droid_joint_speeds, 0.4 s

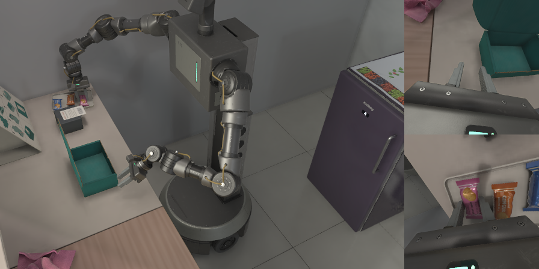R joints 63 56 -89 57 -68 5 14, 473 -564 26, -7 9 -99, 97 -23 -9, 35. L joints 24 36 -56 115 -8 -61 59, 538 154 109, 73 -23 -64, -30 -95 0, 36. Torso joints 774. Base. Camera 854 1274 1457, -39 -61 -69, -86 51 3

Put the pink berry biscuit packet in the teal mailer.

[0.17, 0.46, 0.23, 1.08, -0.13, -0.54, 0.56, 0.70, 0.00, 0.00, 0.00, -0.01, -0.01, 0.01, 0.01, 0.68, 0.000, 0.000, 0.000, 0.000]
